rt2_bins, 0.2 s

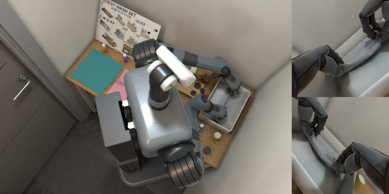R 461 36 60, 21 -11 -97, 86 -46 24, 3, tips 12 37 123, 24 55 125, 6 58 126, -13 48 120. L 580 145 58, 13 -20 -97, -55 80 -24, 0, tips 19 -41 122, 24 -58 125, 6 -56 125, -13 -49 120. Base. Camera -61 -250 1408, 10 35 -93, 96 -26 0

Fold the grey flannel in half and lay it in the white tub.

0 122 135 123 135 140 130 255 128 128 128 128 128 128 128 128 128 128 128 128 122 135 123 140 136 128 255 128 128 128 128 128 128 128 128 128 128 128 128 128 128 128
